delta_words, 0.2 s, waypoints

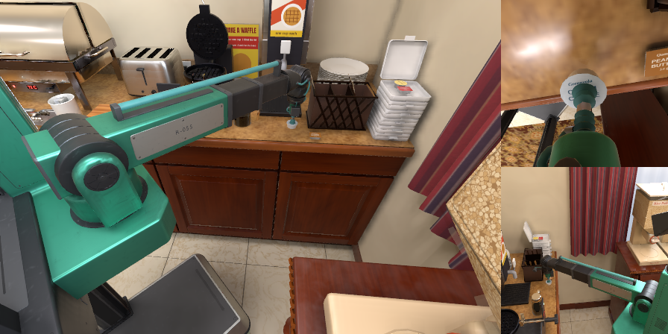R 170 548 852, -1 100 0, 100 1 -5, 0. Camera 1474, 0 68 73, 100 0 0

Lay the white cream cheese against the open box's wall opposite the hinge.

R right 8 up 24 near 2 tipaway 1 tipright 2
